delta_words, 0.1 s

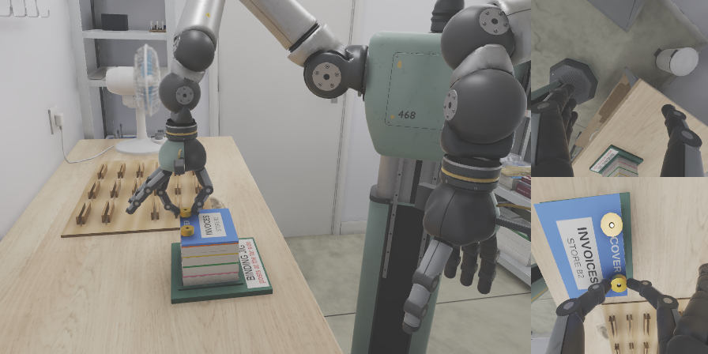R -153 358 783, 1 100 0, -98 1 -19, 20, tips 0 -20 146, 23 104 128, 0 17 146, -23 104 128. L 230 308 437, -1 100 -1, -74 -2 -67, 126, tips 0 73 145, 23 -71 147, 0 -71 147, -23 -71 147. Base. Camera 485, 1 34 94, 100 -3 0

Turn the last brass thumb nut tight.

R right 0 tipaway 0 close 15t500517494i500499500m500488495r500499501 L right 0 close 1t500500500i500500500m500501500r500500500 B500500500
